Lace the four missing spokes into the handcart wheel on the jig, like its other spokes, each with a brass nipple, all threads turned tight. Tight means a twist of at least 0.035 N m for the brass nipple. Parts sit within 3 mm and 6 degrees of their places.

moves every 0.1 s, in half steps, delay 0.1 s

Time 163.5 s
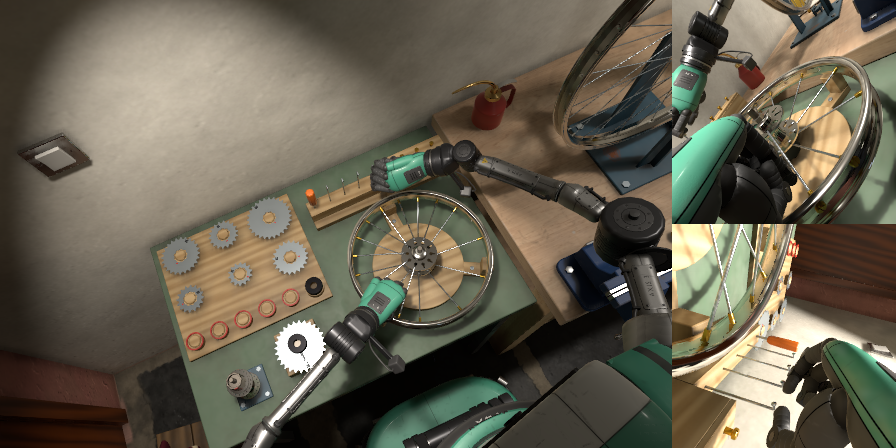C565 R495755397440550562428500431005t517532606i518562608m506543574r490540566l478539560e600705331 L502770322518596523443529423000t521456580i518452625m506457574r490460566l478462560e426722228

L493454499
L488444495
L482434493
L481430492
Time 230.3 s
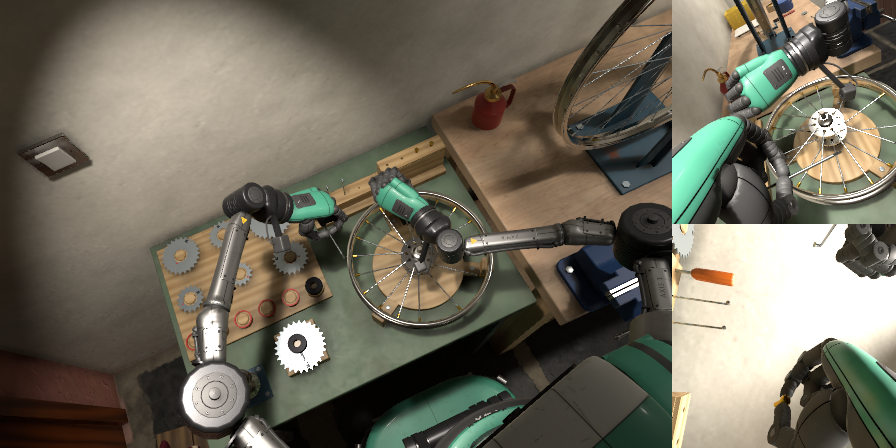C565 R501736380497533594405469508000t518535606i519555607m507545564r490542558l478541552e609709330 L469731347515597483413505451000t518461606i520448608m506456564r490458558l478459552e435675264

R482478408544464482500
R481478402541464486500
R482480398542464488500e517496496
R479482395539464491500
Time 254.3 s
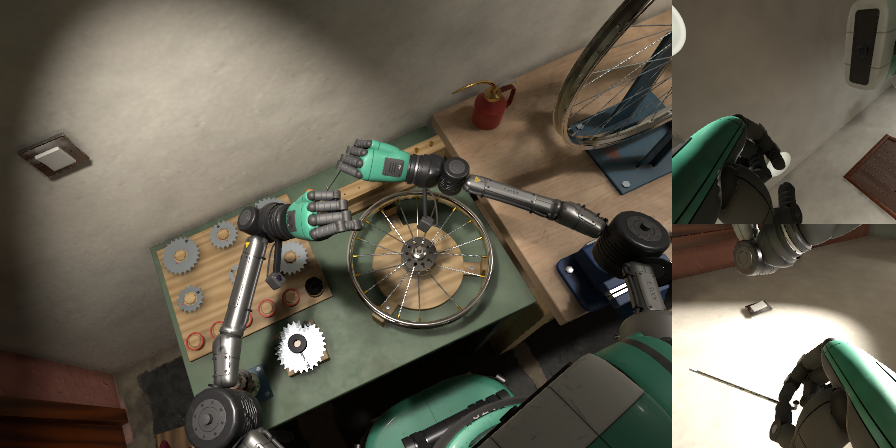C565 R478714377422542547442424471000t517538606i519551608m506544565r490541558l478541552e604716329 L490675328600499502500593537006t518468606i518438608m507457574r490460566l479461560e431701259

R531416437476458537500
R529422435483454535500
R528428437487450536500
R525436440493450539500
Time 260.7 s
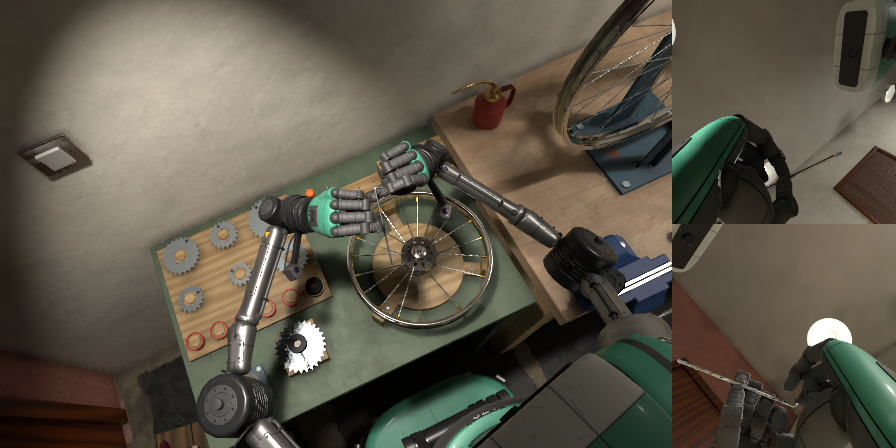C565 R493671337420472447544413479012t517528607i517566608m506544572r490541564l478539558e585724326 L499676328600500494502591540000t517462606i520449608m507455565r490458557l478459552e435702264

R503500500r500500502
R509502505l500500501
R519506511
R530510520
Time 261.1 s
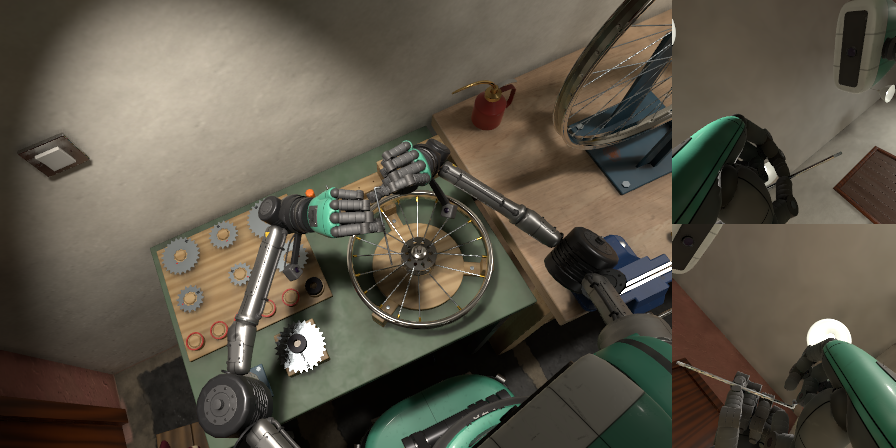C565 R494671338420472447544413479012t517528607i517566608m506543574r490540566l479539560e586724326 L499676328600500494503591540000t517462606i520449608m507455565r490458557l478459552e435702264

R536512528
R524510539496506489500
R511510552491516477500
R507520569485524466500
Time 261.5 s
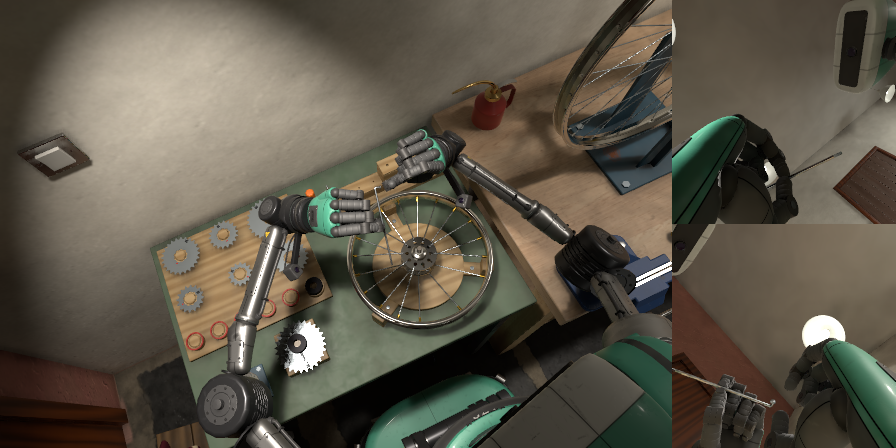C565 R500674344418474449541411479012t517528607i517566608m506543574r490540566l479539560e590724327 L499676328600500494502591540000t517462606i520449608m507455565r490458557l478459552e435702264

R509534584478532458500
R515548590473538455500
R519558588470540458500
R522566579470540461500 Lt501496499i500503499r500499500
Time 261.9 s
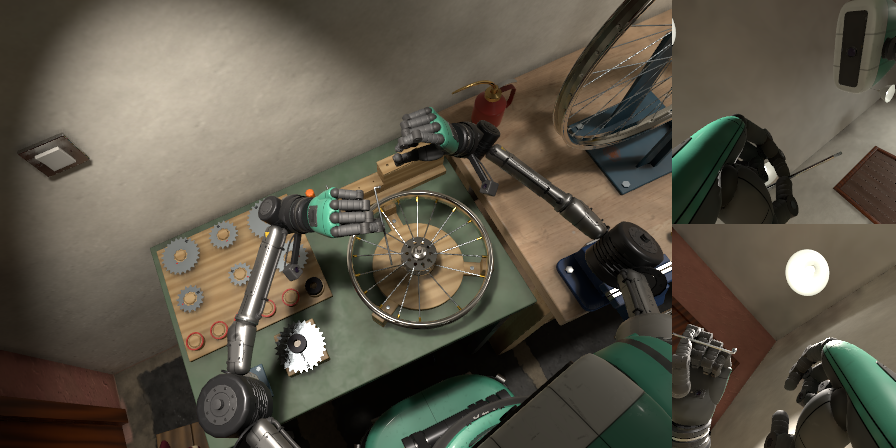C565 R502683365403498475505401491012t517528607i517566608m506543574r490540566l479539560e603722327 L499676328600500494502591540000t517462606i520449608m507455565r490458557l478459552e435702264

R521572574472542462500
R522574569472546465500i500499500
R522576566472546465500
R522576561472548468500
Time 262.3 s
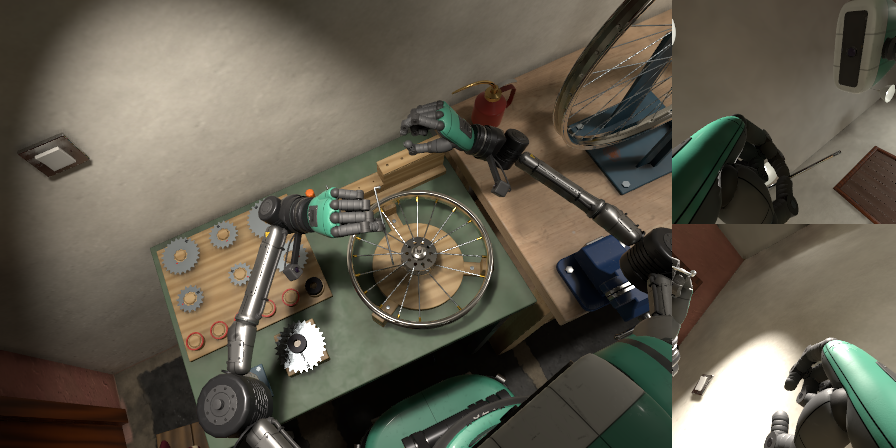C565 R507700382403522504479404515012t517528607i517566608m506543574r490540566l479539560e617721323 L499676328600500494502591540000t517461606i519449608m507455565r490457557l478458552e435702264

R520576557472548468500
R519578551472548468500t500501500
R518576550474550469500
R516576546474550469500
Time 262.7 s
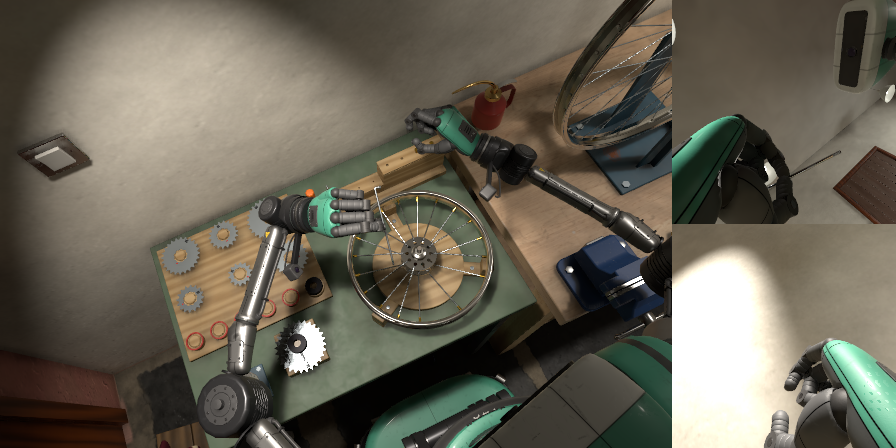C565 R512718395417548529468416544011t517528607i517566608m506543574r490540566l479539560e625720320 L499676328600500494502591540000t517461606i519449608m507455565r490457557l478458552e435702264

R512574542472548468500
R511570539471548467500
R510566538469546465500
R507562532466542466500
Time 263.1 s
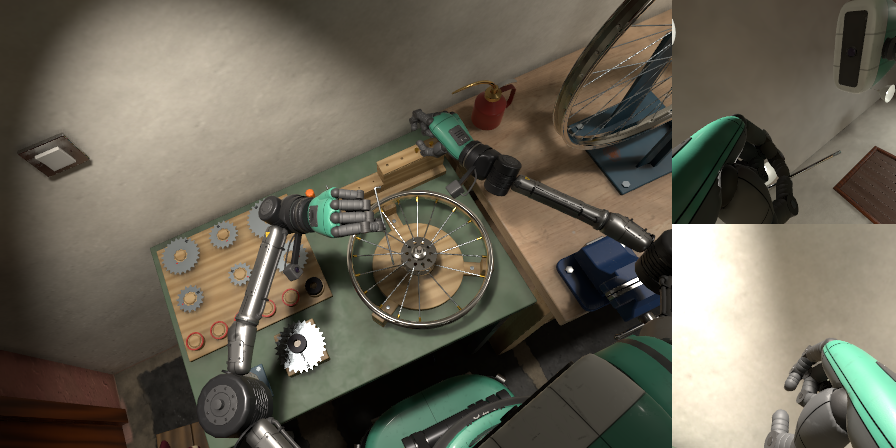C565 R516735405445572541471437572011t517529607i517566608m506543574r490540566l479539560e622719321 L499676328600500494502591540000t517461606i519449608m507455565r490457557l478458552e435702264

R505558528463540466500
R505554525462538465500
R503548524459536465500
R501542520455534469500
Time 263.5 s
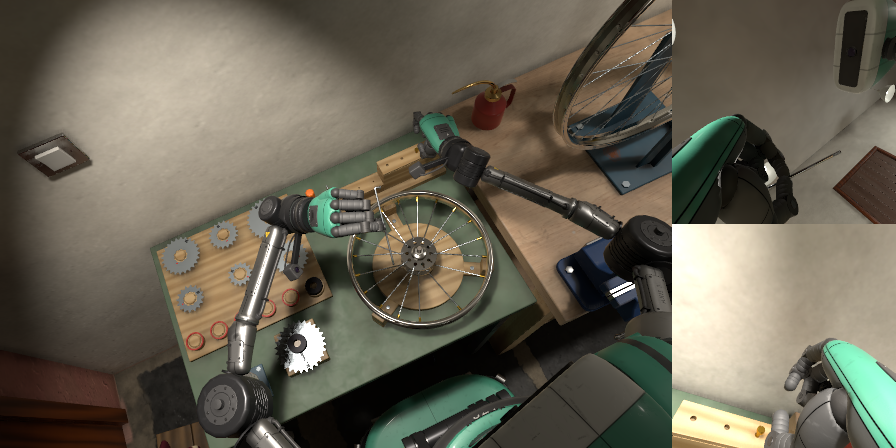C565 R518749411477593530482466592011t517529607i517566608m506543574r490540566l479539560e609717327 L499676328600500494502591540000t517461606i519449608m507455565r490457557l478458552e435702264

R500536516454532474500
R499526510463526479500
R500516506475518486500
R500508503488510492500
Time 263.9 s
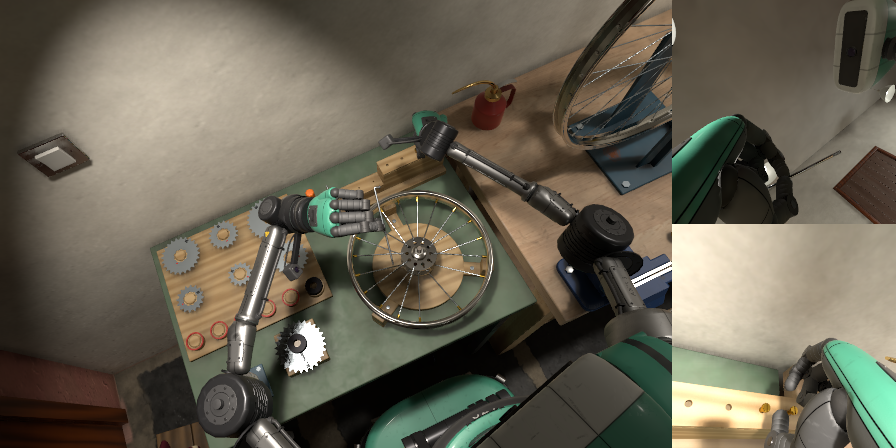C565 R519756413498600503500497600011t517529607i517566608m506543574r490540566l479539560e589712332 L499676328600500494503591540000t517461606i519449608m507455565r490457557l478458552e435702264

R502502501
hold
hold
hold
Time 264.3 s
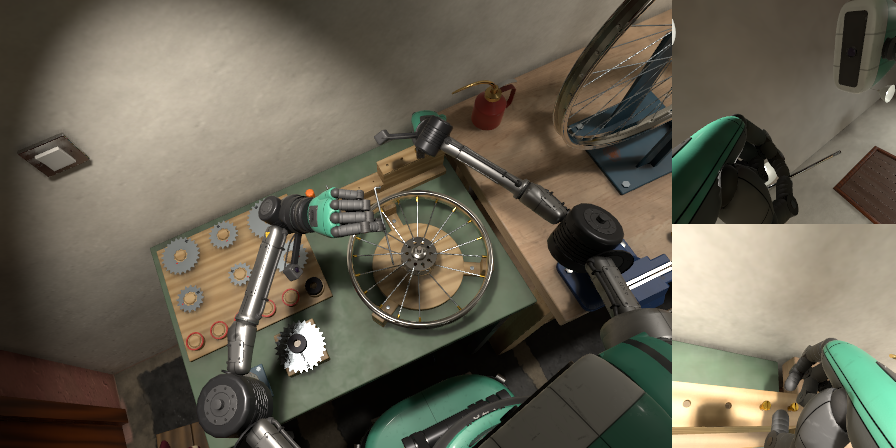C565 R520757413500600500503500600011t517529607i517566608m506543574r490540566l479539560e584711332 L499676328600500494502591540000t517461606i519449608m507455565r490457557l478458552e435702264

hold
R497524500
R496546502
R496544502
R499528502
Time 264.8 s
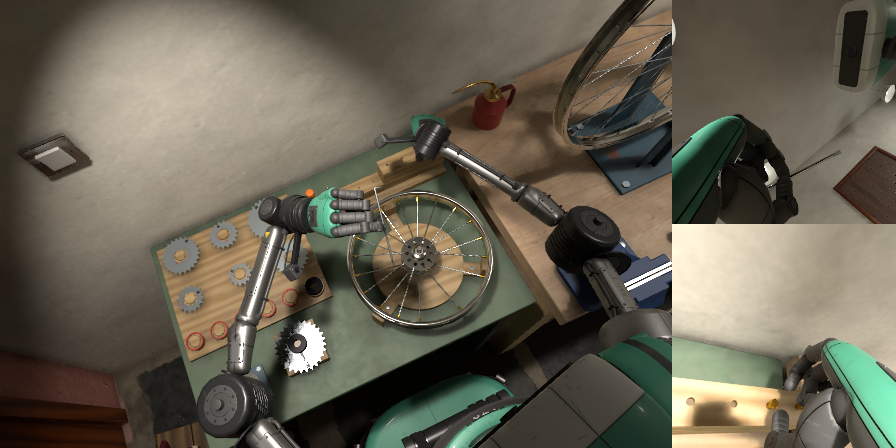C565 R519762413500600500503500600011t517529607i517566608m506543574r490540566l479539560e583713331 L499676328600500494502591540000t517461606i519449608m507455565r490457557l478458552e435702264

R500512500
hold
hold
Rt500502500i500497500
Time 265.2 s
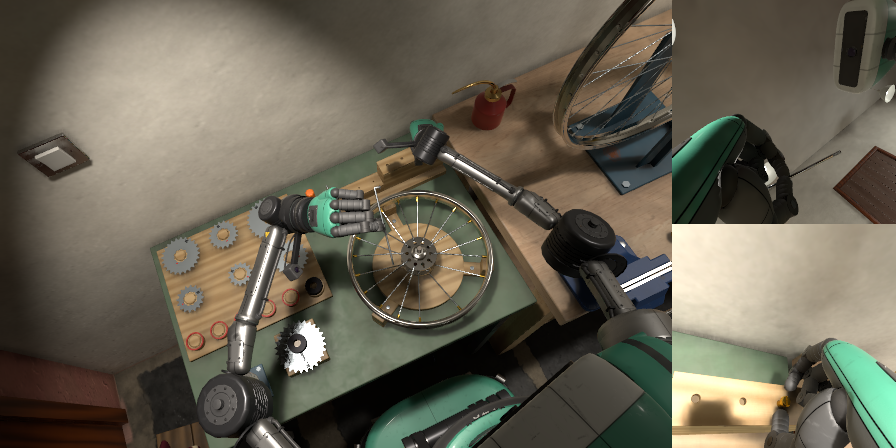C565 R519766413500600500502500600011t517529607i517566608m506543574r490540566l479539560e582714331 L499676328600500494502591540000t517461606i519449608m507455565r490457557l478458552e435702264

Rt500504500i500495500
Rt500504500
Rt500503500i500495500
Rt500502500i500495500
Rt500502500i500495500
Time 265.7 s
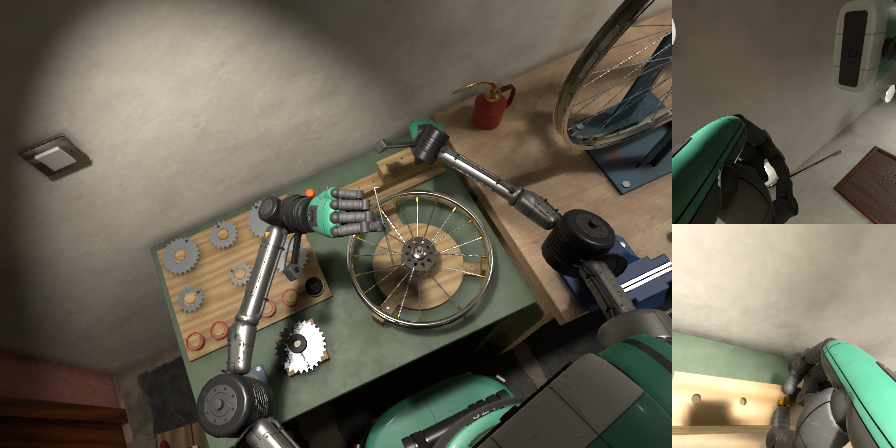C565 R519766413500600500502500600004t517533607i518561608m506543574r490540566l479539560e582714331 L499676328600500494502591540000t517461606i519449608m507455565r490457557l478458552e435702264

Rt501502500i501495500
Rt501503500i501495500
Rt500500499i500498499
Rt500502497i500497497m500500498r500500497l500500498
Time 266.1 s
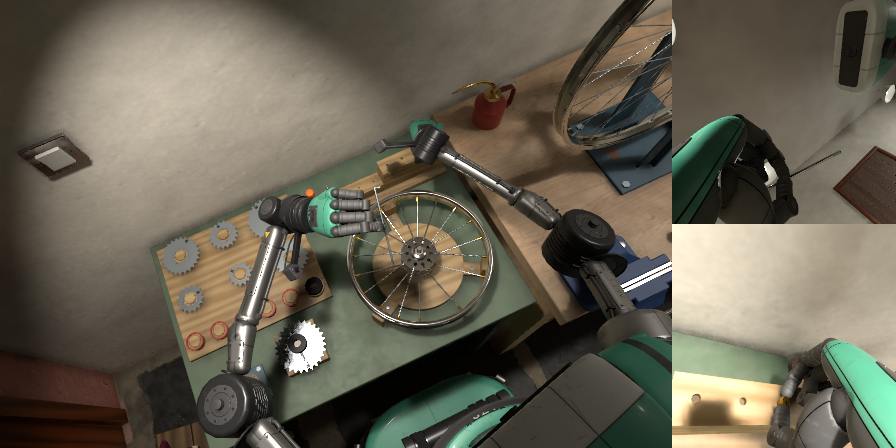C565 R519766413500600500502500600000t518534607i519556609m506543574r490540566l479539560e582714331 L499676328600500494502591540000t517461606i519449608m507455565r490457557l478458552e435702264

Rm500500497l501500497
Rt501505498i501496498m500500497r500500497
Rt500504499m500500497r500500497l501501497
Rm500500497r500500497
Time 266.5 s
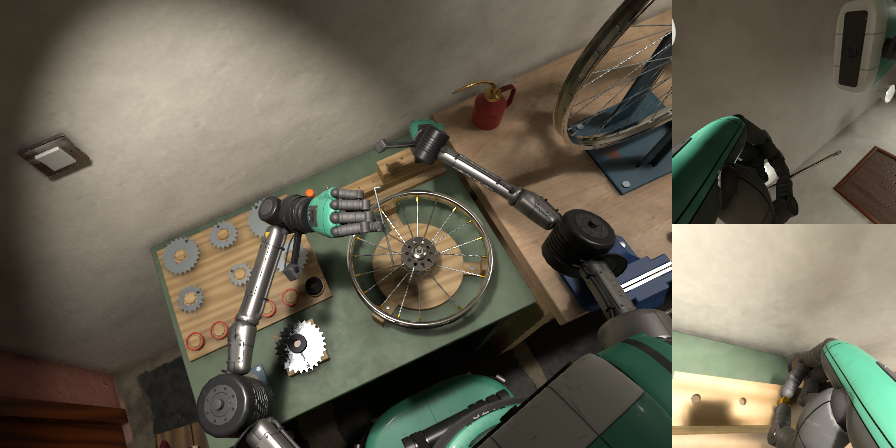C565 R519766413500600500502500600000t518535606i519555607m506543571r490540563l479539557e582714331 L499676328600500494502591540000t517461606i519449608m507455565r490457557l478458552e435702264

Rm500500497r500500497l500500498
Rm500500497r500500497l500500498 L500500500
R500492500 L495508503500496513500
R500484500m500501498r500501498l500501498 L488520505501490527500
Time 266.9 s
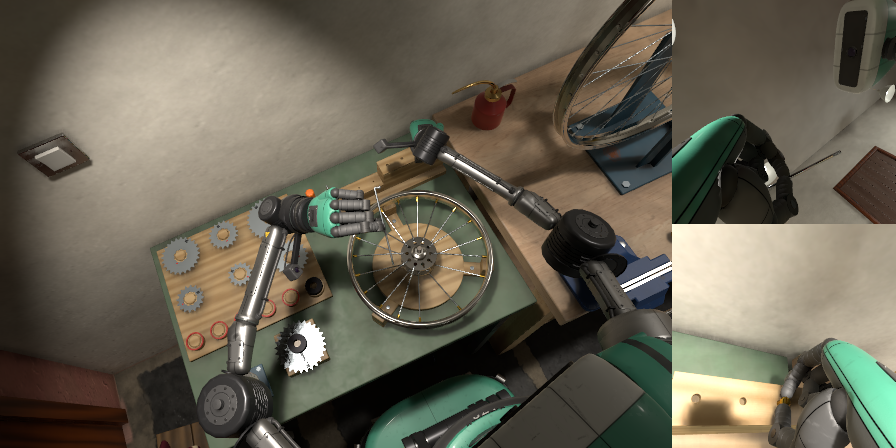C565 R519766413500600500502500600000t517535606i519555608m506543568r490540560l479539555e582714331 L499676328600500494502591540000t517461606i519449608m507455565r490457557l478458552e435702264

R500480500 L479530509500484543500
R501480498 L475538513498482551500
R501474498t501504498m500500499r499501499l500501499 L473544516496480557500
R500470500501498498500e508484507 L473548519494478559500
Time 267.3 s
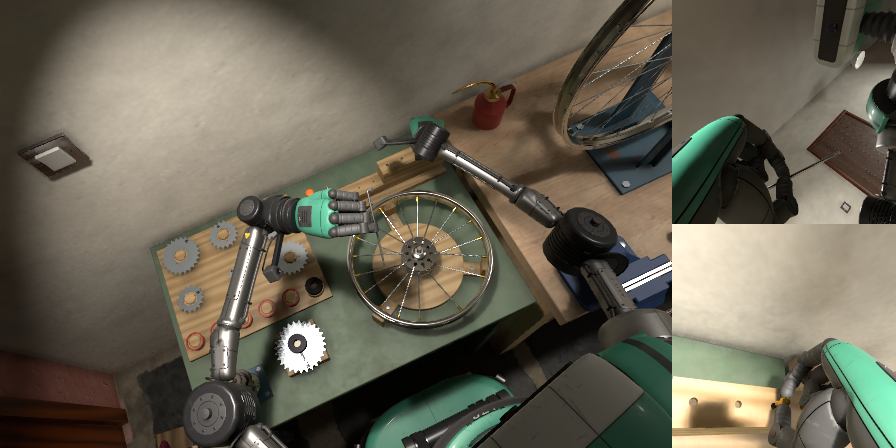C565 R519763413500600500503500600000t517535606i519555608m506544565r490541558l479540553e582713331 L495682330597523503478589539000t517461606i519449608m507455565r490457557l478458552e431696260

R498474496508490494500 L473550519490478557500e486450480
R497480492518480489500 L472554521484478555500
R493476484528468482500 L470558522481476552500
R490474478536460476500 L469564524477474549500
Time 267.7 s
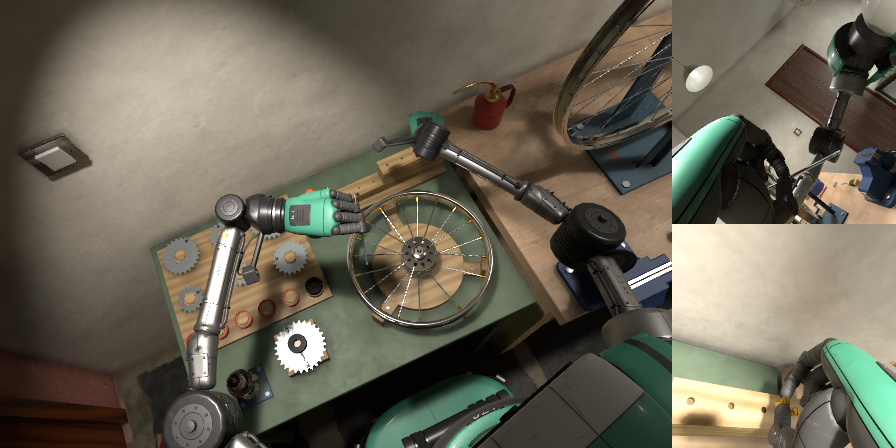C565 R519757413504600507495493600000t517535606i519555608m506544565r490542557l478541552e586711332 L488696335574566514433570524000t517461606i519449608m507455565r490457557l478458552e428686256

R488470474539458473500 L468564525471470543500
R488472468539460473500 L468566528468468541500
R486472464542460473500 L468566528463466537500
R486470459542458473500 L468566528461464533500
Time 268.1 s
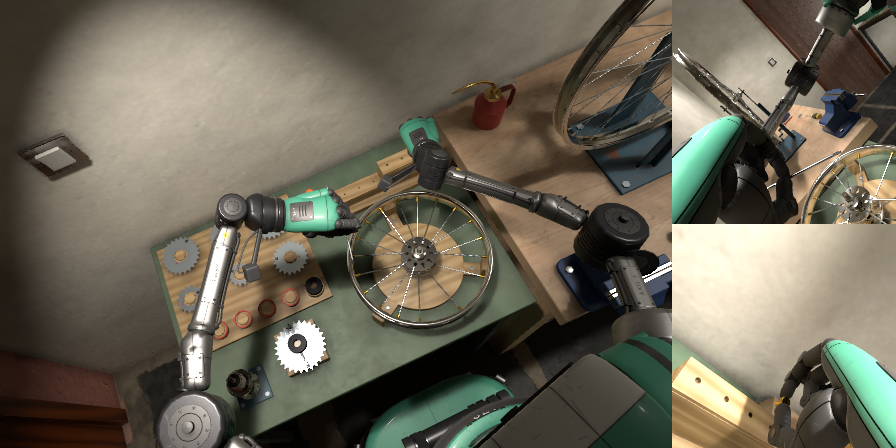C565 R516750408516591538462470588000t517535606i519555608m506544565r490542557l478541552e596712332 L479712340545589510411545495000t517461606i519449608m507455565r490457557l478458552e429680256

R485470453539458473500 L468564528462462528500
R483472449539460473500 L471562528465462525500
R482472445542460473500e537490497 L476548522473468522500t501496497
R480472438543460474500e535488496 L483534514483478514500e514488515
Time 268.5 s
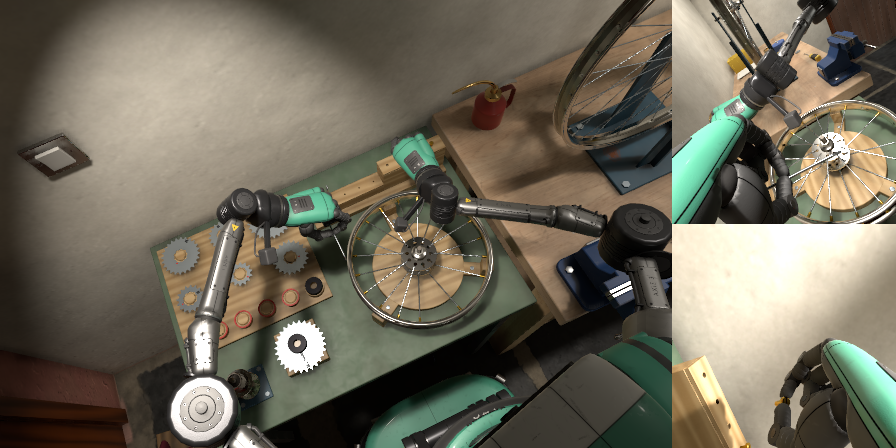C565 R514744401516574565434459563000t517535606i519555608m506544565r490542557l478541552e605711331 L473725345526596494409522464000t517461606i519449608m507455565r490457557l478458552e432677261

R479474429543460474500 L492516506492488506500
R477474422542462476500
R476476414544462477500
R473476408544460477500
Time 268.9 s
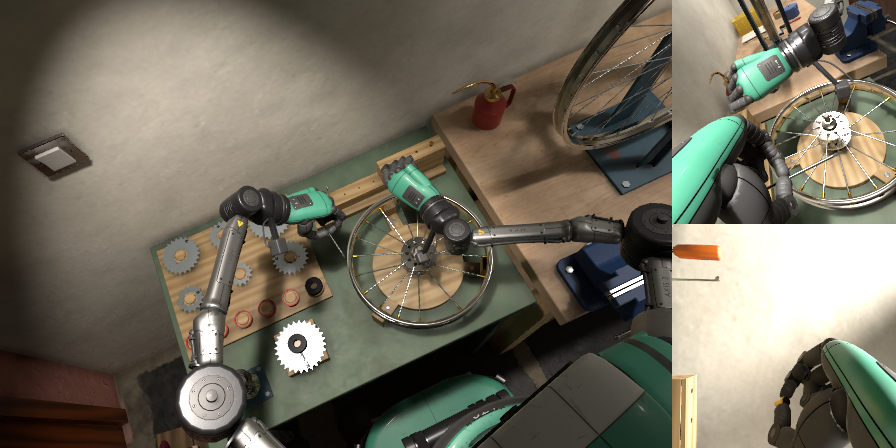C565 R509737387505546589412460525000t517535606i519555608m506544565r490542557l478541552e613710329 L469731348519597486414509449000t518462606i519449608m507455565r490457557l478458552e434676263

R471480401545460478500e521494494
R470480397545460481500e514494496
R466482392544460485500e508500497
R466482389543462487500e501502498
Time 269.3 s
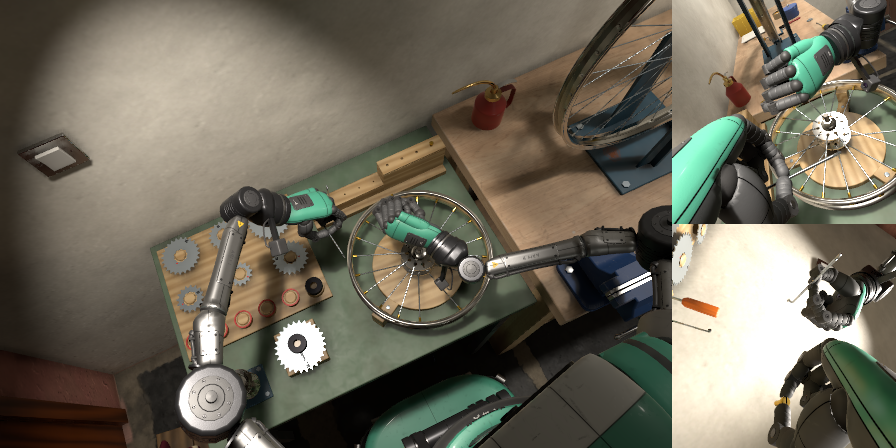C565 R502731366481515597405473486000t517535606i519555608m506544565r490542557l478541552e617709328 L469731348519597486414509450000t518462606i519449608m507455565r490457557l478458552e434675263

R466484389543464490500e496504502
R467486395541466493500e489504504
R472490416531474495500
R480492443521482497500
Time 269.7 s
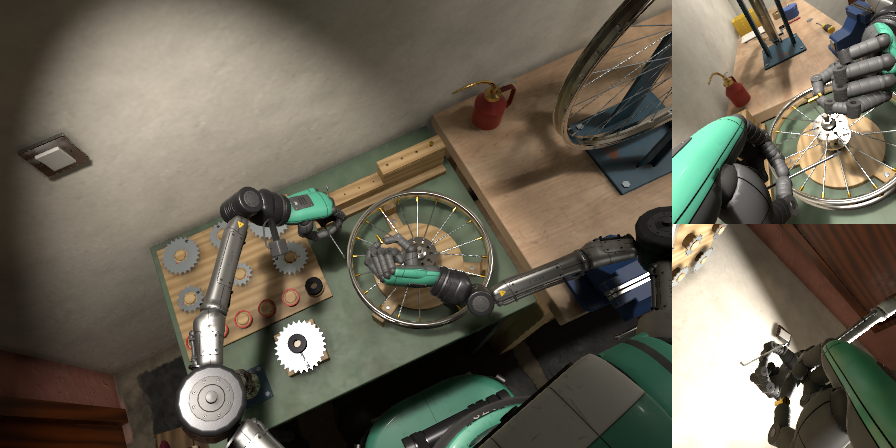C565 R493726339452484586413494451000t517535606i519555608m506544565r490542557l478541552e616710328 L469731348519597486414509450000t518462606i519449608m507455565r490457557l478458552e434676263

R491498471511490499500
L500500500
hold
hold
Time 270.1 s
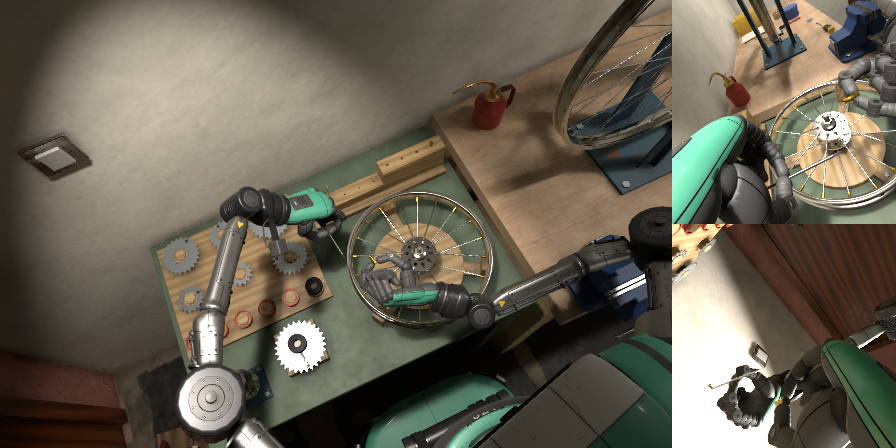C565 R490725331445476580418500443000t517535606i519555608m506544565r490542557l478541552e615710328 L469731348519597486414509450000t518462606i519449608m507455565r490457557l478458552e434676263

hold
B499500499
B491499491
B478497477
B463495461
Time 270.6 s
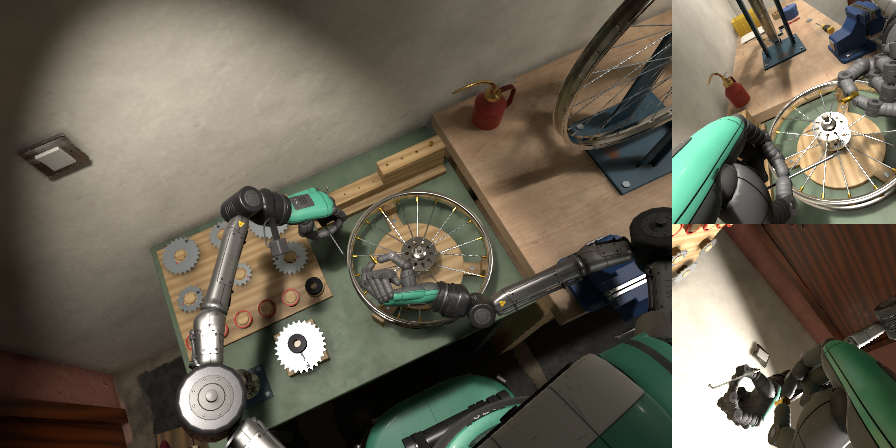C565 R491725331446477581417500444000t517535606i519555608m506544565r490542557l478541552e617710326 L470732348519597486414510450000t518462606i519449608m507455565r490457557l478458552e435676263

B452494449
B445494442
B444494440
B448494444
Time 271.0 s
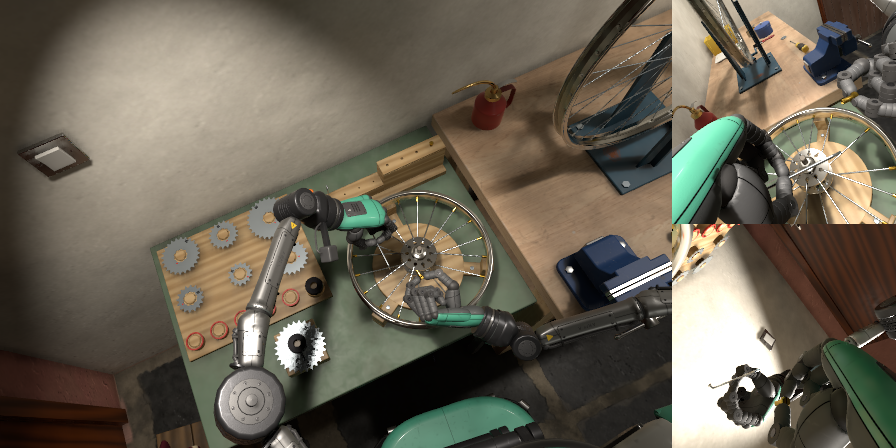C565 R516725320458476587410500457000t517535606i519555608m506544565r490542557l478541552e639710298 L498731340517597483407509463000t518462606i519449608m507455565r490457557l478458552e450676261

B456495453
B469496466
B484498482
hold
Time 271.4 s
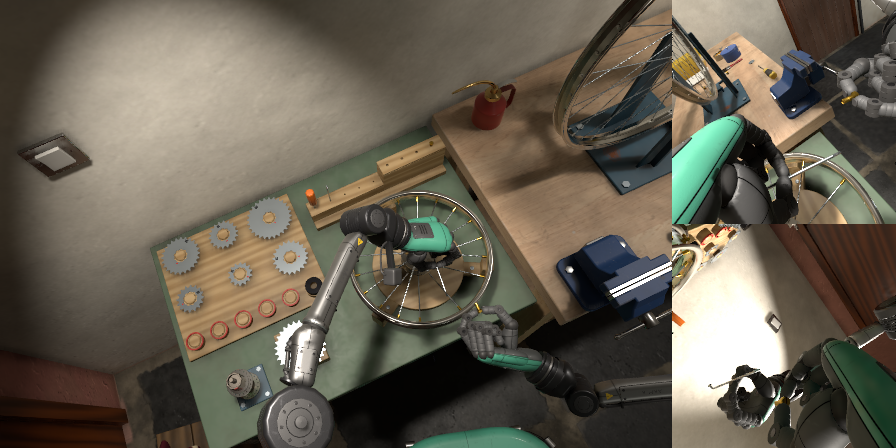C565 R538724305471476593405500470000t517535606i519555608m506544565r490542557l478541552e656710267 L523731327514597482403509477000t518462606i519449608m507455565r490457557l478458552e464676257

hold
hold
hold
hold
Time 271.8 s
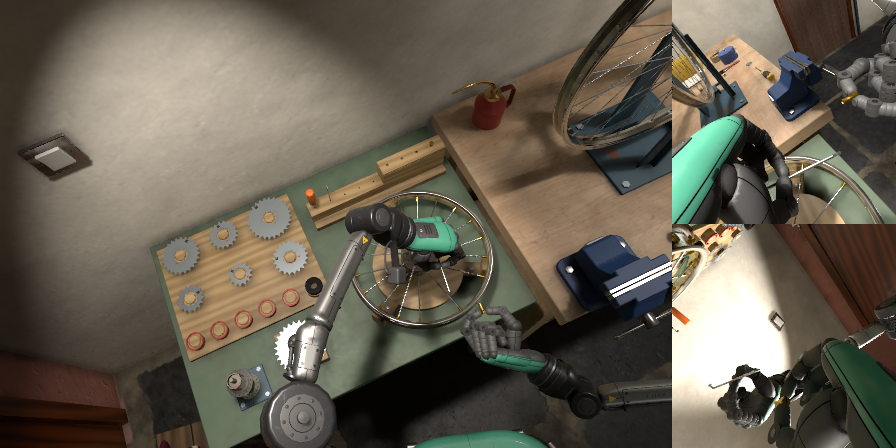C565 R538725306472477593404500471000t517535606i519555608m506544565r490542557l478541552e657710265 L523732328514597481403509478000t518462606i519449608m507455565r490457557l478458552e465676257

hold
hold
hold
Rt501503499r500501500
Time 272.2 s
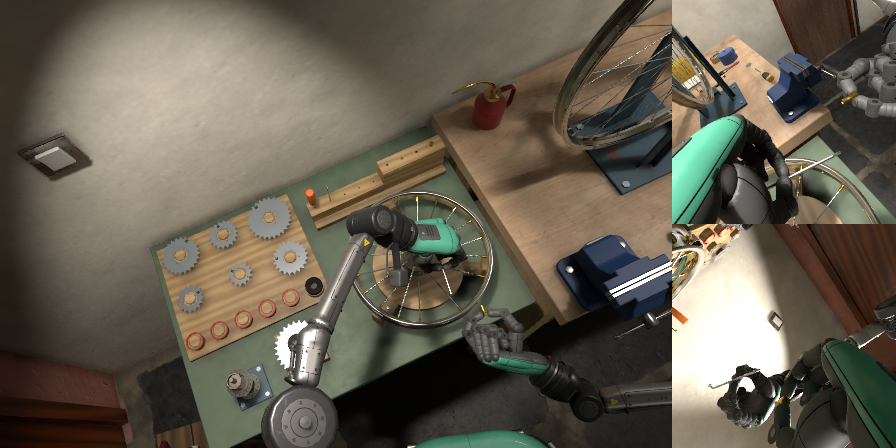C565 R539724304472476593404500471000t517535606i519555608m506544565r490542557l478541552e657710265 L524731327514597481403509478000t518462606i519449608m507455565r490457557l478458552e465676257

hold
R494522495500502500500 L498526499501500496500
R484558488497504500500 L496568499502498491500
R478582486497506500500 L490596499503496487500
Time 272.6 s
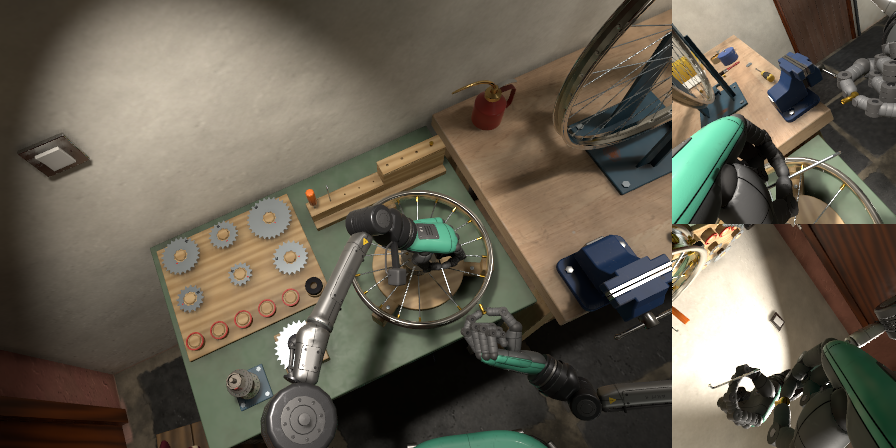C565 R539725305472476593404500471000t518535606i519555608m506544565r490542557l478541552e656711265 L524732327514597481403510478000t518462606i519449608m507455565r490457557l478458552e465677257

R475588486497508500500e455552503 L489602501503496487500
R475590486497508500500e453548502 L490590502502498489500
R475588486497506500500e453550496 L496574502501498493500
R479584487497506500500e454548492 L500560500
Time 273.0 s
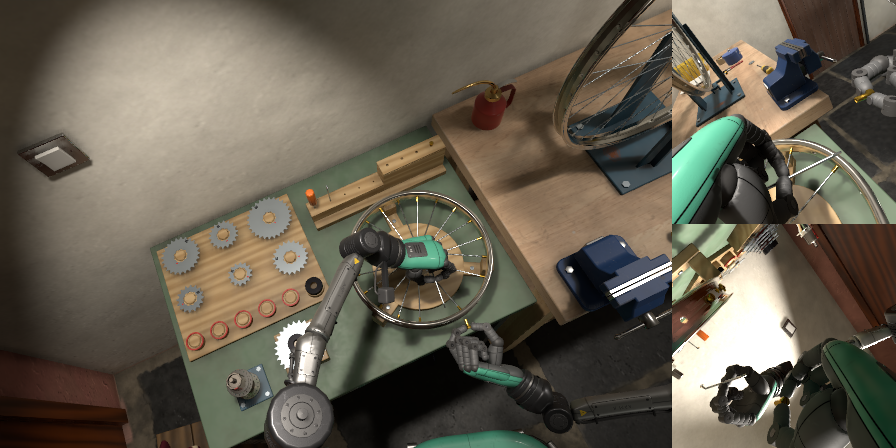C565 R534743302476478595403499476000t518534606i519555608m506544565r490543557l478541552e647723265 L522752327523596483405519476000t518462606i519449608m507455565r490457557l478458552e463690257

R481578492497506500500e458542490 L501554498
R482572500e462534491 L501536498
R485566508498502499500e467526493 L500516500
R490558515e470520495
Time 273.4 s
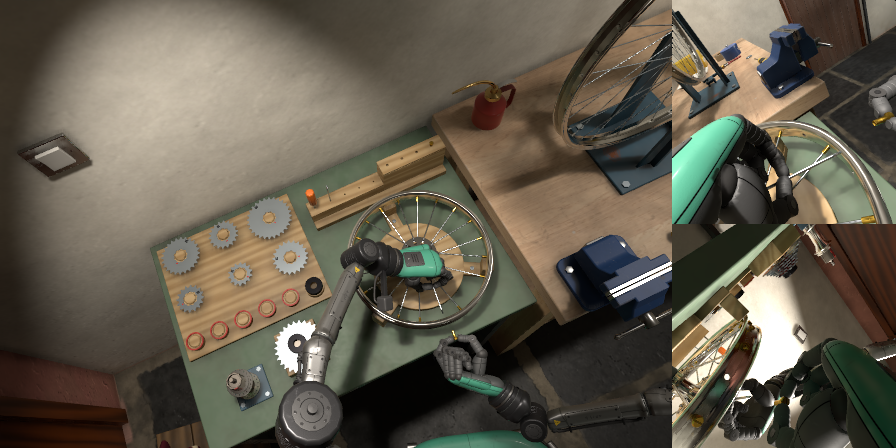C565 R529763300481479596402498480000t518534606i519555608m506544565r490543557l478541552e637732264 L522766327525595483405521476000t518462606i519449608m507455565r490457557l478458552e465696258

R493554518
R494538513
R496516505
hold
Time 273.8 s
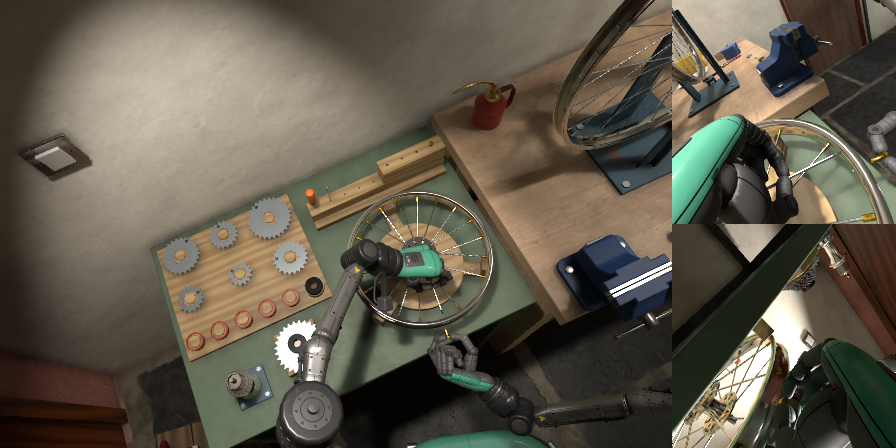C565 R527774304481480596402499480000t518534606i519555608m506544565r490543557l478541552e631736262 L522766327525595484405521476000t518462606i519449608m507455565r490457557l478458552e465696258

hold
hold
R500498503502498501500 L500506500
R500498506504498501500 L497512500501498498500
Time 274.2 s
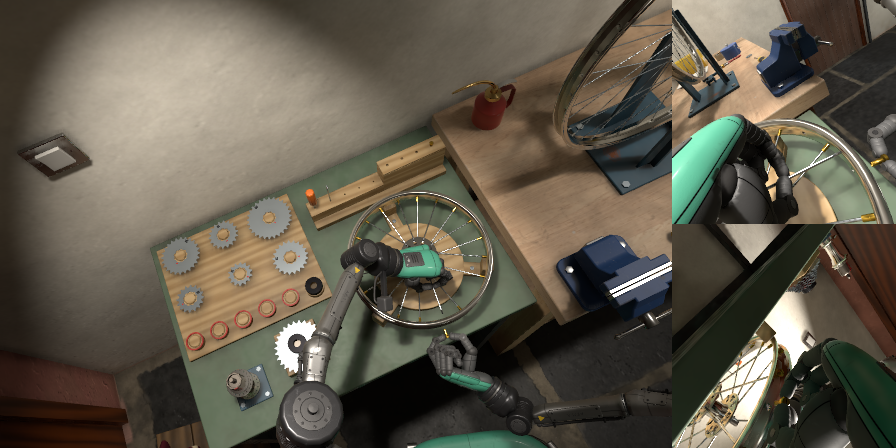C565 R527774304481480596402499480000t518534606i519555608m506544565r490543557l478541552e631736262 L522766327525595484405521476000t518462606i519449608m507455565r490457557l478458552e465696258

R500498506507498501500 L497514500
R499498507507498501500 L500510500
R499498507506498502500 L500510500
R499498504504498501500 L500510500
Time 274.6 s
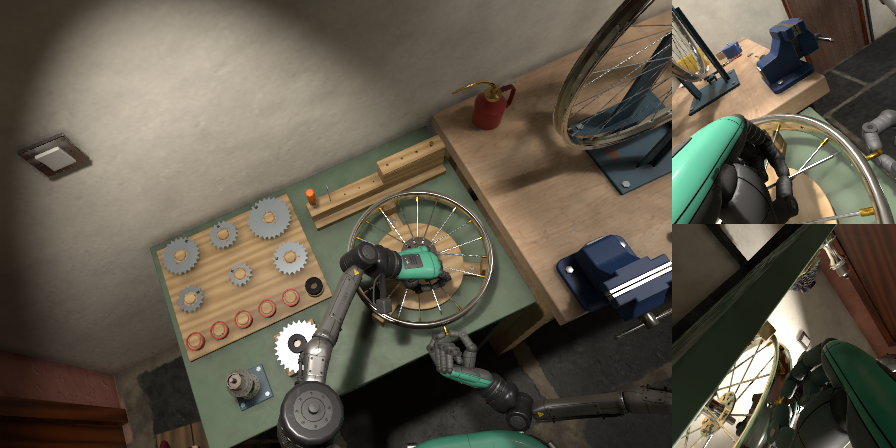C565 R527774305480476595402499479000t518534606i519555608m506544565r490543557l478541552e631736263 L522769327526595484406522475000t518462606i519449608m507455565r490457557l478458552e466698258

R500500503503500500500 L501506498
L501502496502500501500
L501502496506500502500
L501502496510500503500
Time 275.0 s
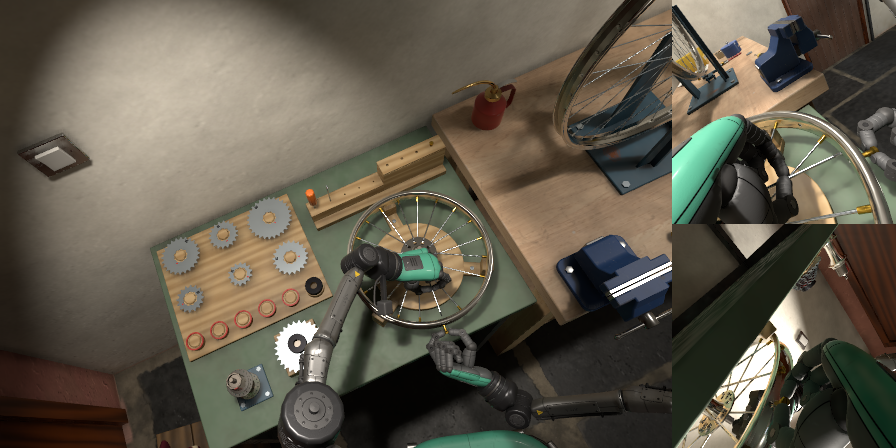C565 R526774306479473594402499478000t518534606i519555608m506544565r490543557l478541552e630736263 L522770327525596485406521475000t518462606i519449608m507455565r490457557l478458552e466698258

L500504497515500505500
L500506497516500503500
L500506497516500503500
L501504496513500503500
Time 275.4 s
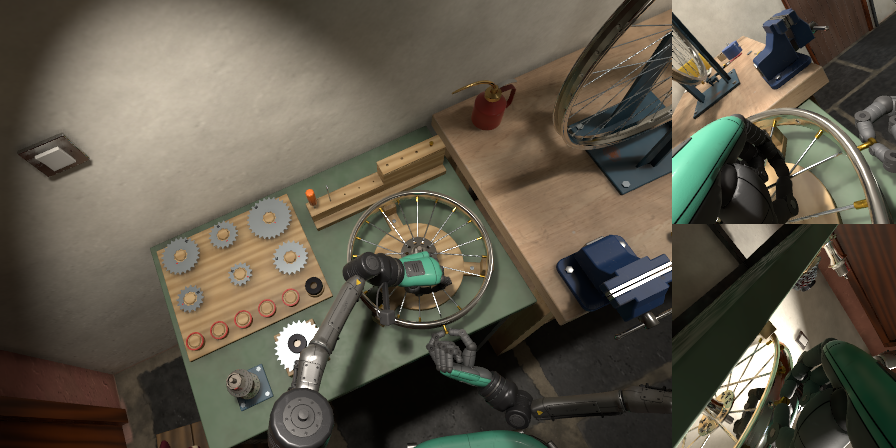C565 R526774306479473594402499478000t518534606i519555608m506544565r490543557l478541552e630736263 L522772327523597495405521477000t518462606i519449608m507455565r490457557l478458552e462697255

L501502496509500502500
L502500494
L502500491
L502500491
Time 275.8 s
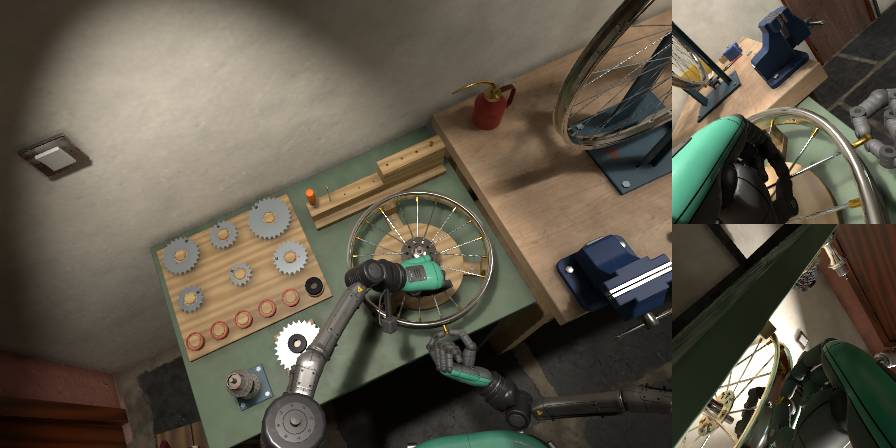C565 R526774306479473594402499478000t518534606i519555608m506544565r490543557l478541552e630736263 L522772326522598501405521479000t518462606i519449608m507455565r490457557l478458552e459697253

hold
hold
hold
R500498503500498500500
R499496504
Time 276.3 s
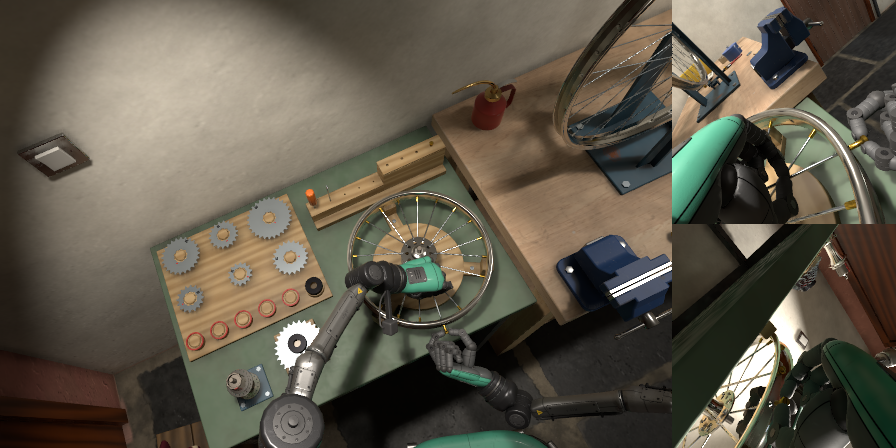C565 R526774306479474594402499478000t518534606i519555608m506544565r490543557l478541552e630736263 L522772325522598501405521479000t518462606i519449608m507455565r490457557l478458552e459697253

R498496506500498500500
R498498506498498499500
R498498506
R499496507
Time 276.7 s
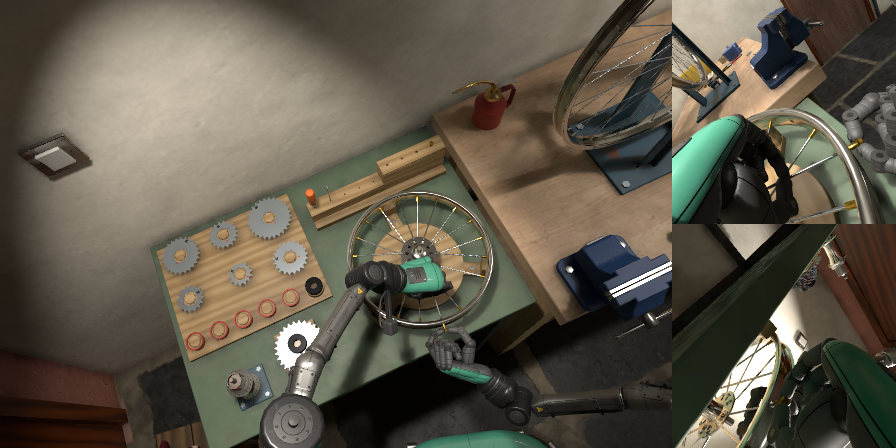C565 R526773307478474594403499477000t518534606i519555608m506544565r490543557l478541552e630735264 L522772325522598500405521479000t518462606i519449608m507455565r490457557l478458552e459697253

R498496509
R498496509
R498498506
R498498506
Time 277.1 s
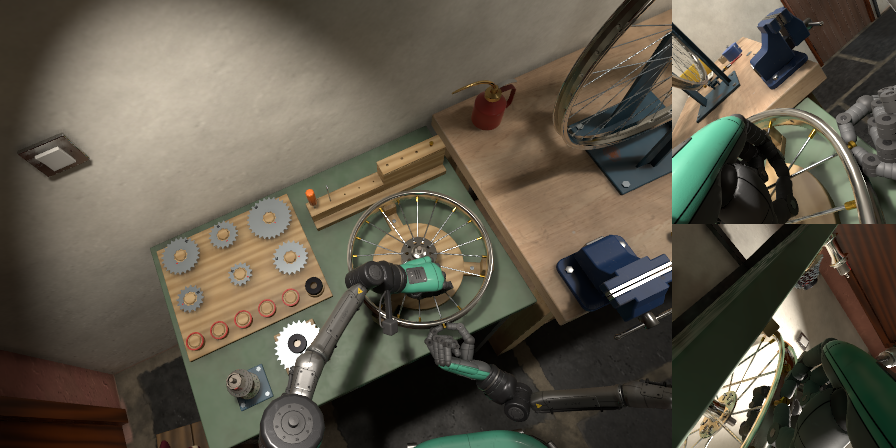C565 R525773309478474594403499477000t518534606i519555608m506544565r490543557l478541552e630735264 L522772325522598500405521479000t518462606i519449608m507455565r490457557l478458552e459697253

R498498506
R498498506
R500498503
hold
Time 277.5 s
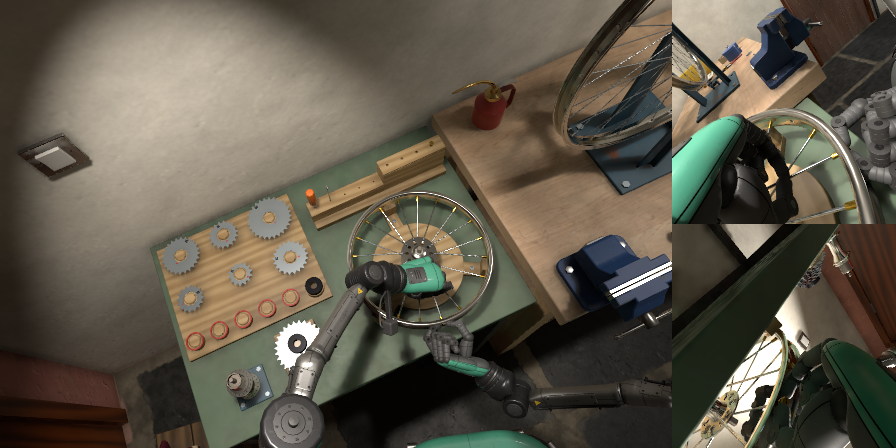C565 R525773310478474594403499477000t518534606i519555608m506544565r490543557l478541552e629734265 L523772325522598500405521479000t518462606i519449608m507455565r490457557l478458552e459697253

hold
hold
Rt500501500i500499500
Rt500499500i500501500
Rt500499500
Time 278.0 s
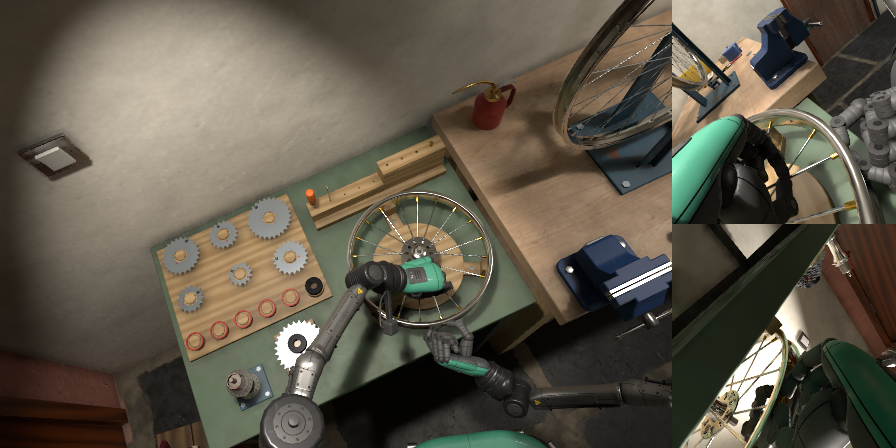C565 R525773310478474594403499477000t518534607i519555607m506544565r490543557l478541552e629734265 L523772325522598500405521479000t518462606i519449608m507455565r490457557l478458552e459697253

Rt500498500i500502500
Rt500497500i500503500
Rt500496500i499504500
Rt500499500
